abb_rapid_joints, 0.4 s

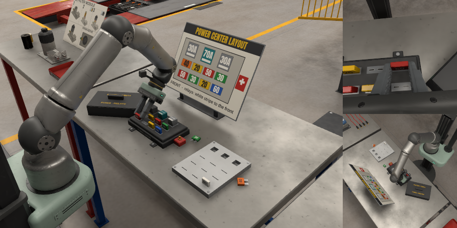R joints 16 47 18 90 -3 87 -164, 462 -1 53, -68 15 -72, 22 97 0, 28. Torso joints 521. Base. Camera -341 -796 767, 66 52 -54, 59 -80 -5
MoveAbsJ [15.6,47.4,17.7,90.5,-2.8,87.2,-164.1], vmax, fine, tool0;
g_MoveTo 28.0;
Set_torso [520.8];
Set_base [0.0,0.0,0.0];

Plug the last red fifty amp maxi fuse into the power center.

MoveAbsJ [15.5,47.3,17.6,90.4,-2.9,87.5,-163.8], vmax, fine, tool0;
g_MoveTo 43.0;
